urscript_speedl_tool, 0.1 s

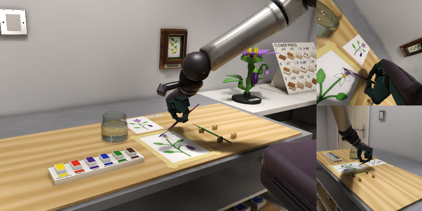R 82 312 877, 22 96 16, -51 -2 86, 0, tips 17 37 106, 19 53 109, 7 44 65, -10 42 58, -21 40 53. Base. Camera 359, 1 28 96, 100 -4 0

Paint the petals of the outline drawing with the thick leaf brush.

speedl(in_tool([-0.011, -0.033, 0.003, 0.00, 0.00, 0.00]), a=5)
rq_move(254)
set_thumb([0.000, 0.000, 0.000])
set_index([0.000, 0.000, 0.000])
set_middle([0.000, 0.000, 0.000])
set_ring([0.000, 0.000, 0.000])
set_little([0.000, 0.000, 0.000])
set_base([0.000, 0.000, 0.00])
